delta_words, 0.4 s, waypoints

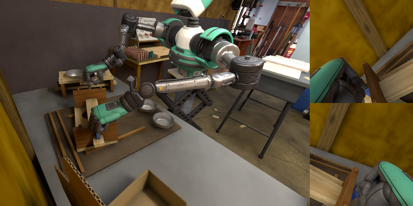R -284 371 676, -23 95 -23, -88 -30 -37, 0, tips 21 44 81, 17 49 125, 6 44 74, -10 40 66, -22 39 60. L -154 376 390, -30 95 -2, 86 28 41, 0, tips 21 -44 80, 17 -48 125, 6 -43 74, -10 -40 66, -22 -39 60. Base. Camera 502, 6 53 84, 99 -11 0

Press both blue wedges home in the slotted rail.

R left 1 down 17 away 1 tipaway 1 tipright 1t500500499i499501500m500500500r500500500l500500500 L left 1 down 14 near 1 tipright 1t500499501i500503499m500500500r500500500l500500500 B500500500
